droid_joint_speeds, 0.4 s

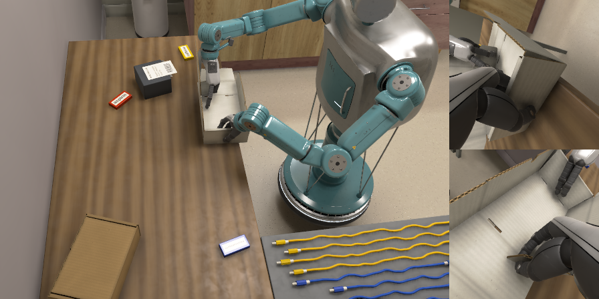R joints 65 31 -40 86 67 -94 -44, 564 -205 805, 0 -27 -96, 18 95 -26, 35, tips 13 46 122, 18 57 121, -13 134 112. L joints 64 18 -42 86 61 -78 -69, 608 60 813, 47 2 -88, 20 97 14, 20, tips 22 -49 119, 23 -86 127, 4 -82 127. Torso joints 189. Base. Camera 976 913 1940, -25 -57 -79, -94 33 6

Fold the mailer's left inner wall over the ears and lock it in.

[0.00, 0.00, 0.00, 0.00, 0.00, 0.00, 0.00, 0.80, 0.000, 0.000, 0.000, 0.000, 0.000, 0.000, 0.000, 0.000, 0.000, 0.00, 0.00, 0.00, 0.00, 0.00, 0.00, 0.00, 1.00, -0.005, -0.039, -0.034, 0.003, 0.023, -0.004, 0.000, 0.000, 0.000, 0.000, 0.000, 0.000, 0.000]
